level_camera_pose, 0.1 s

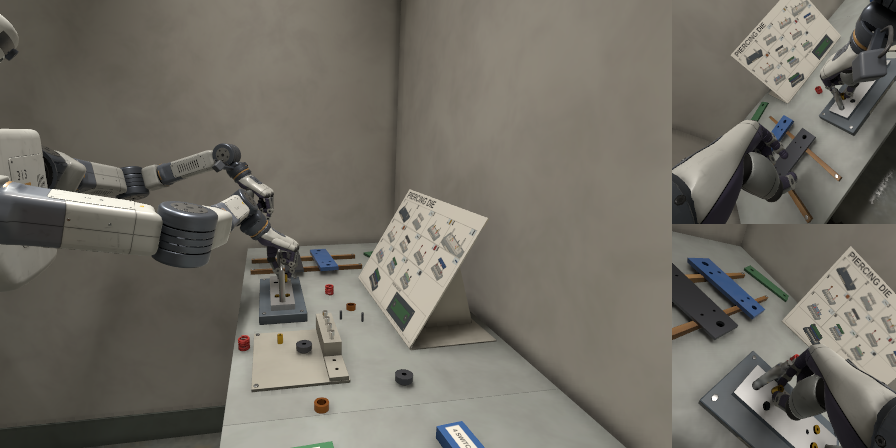R -135 371 1052, 4 100 2, 94 -5 33, 1, tips 16 35 124, 16 57 124, 7 45 63, -10 43 55, -22 42 51. L -232 266 1251, 0 100 0, -98 0 18, 11, tips 15 -28 124, 15 -66 125, 6 -43 74, -10 -40 66, -21 -39 59. Base. Camera 1209, 0 22 98, 100 0 0
R466593513504600502594495533001t500500500i500500500m500500500r500500500l500500500 L442566563500600500402500518011t500500500i500500500m500500500r500500500l500500500 B500500500

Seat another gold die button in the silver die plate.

R466593513512598513593484532000t501506498i500495499 Li500501500l500500499
